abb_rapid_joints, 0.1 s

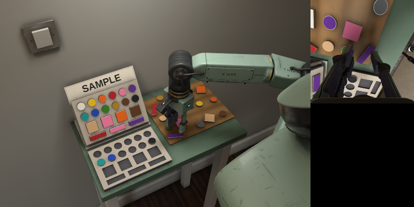R joints 70 102 -79 126 -73 91 -44, 600 -33 57, 0 1 -100, -98 -20 0, 34. Torso joints 561. Base. Camera 63 354 833, 61 -35 -72, -51 -86 -1
MoveAbsJ [70.4,102.3,-78.8,126.0,-73.3,91.4,-44.4], vmax, fine, tool0;
g_MoveTo 34.4;
Set_torso [560.7];
Set_base [0.0,0.0,0.0];

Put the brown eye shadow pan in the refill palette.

MoveAbsJ [77.6,100.9,-78.4,125.0,-74.3,93.2,-52.5], vmax, fine, tool0;
